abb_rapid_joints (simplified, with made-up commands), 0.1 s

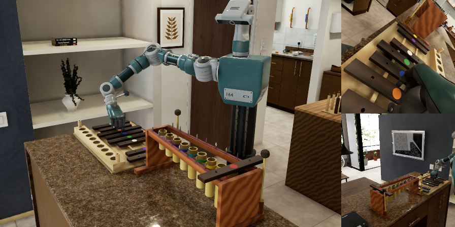R joints 63 108 -101 80 148 -66 -116, 231 -568 28, 0 0 -100, 48 88 0, 23, tips 15 20 124, 15 73 126, 6 43 74, -10 40 66, -21 39 59. Torso joints 876. Base. Camera 1519 431 663, -83 -45 -32, -48 88 1
MoveAbsJ [62.9,107.9,-101.0,80.0,147.5,-66.1,-116.0], v10, fine, tool0;
g_MoveTo 23.2;
Set_thumb [14.8,20.2,124.1];
Set_index [15.0,73.5,125.6];
Set_middle [6.1,43.3,74.1];
Set_ring [-9.6,40.1,65.6];
Set_little [-21.2,38.9,59.2];
Set_torso [875.7];
Set_base [0.0,0.0,0.0];

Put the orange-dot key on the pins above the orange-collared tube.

g_MoveTo 19.0;
Set_thumb [14.8,23.6,125.0];
Set_index [15.0,68.5,125.6];
Set_middle [6.1,43.3,73.6];
Set_ring [-9.6,40.0,64.9];
Set_little [-21.0,38.9,59.3];
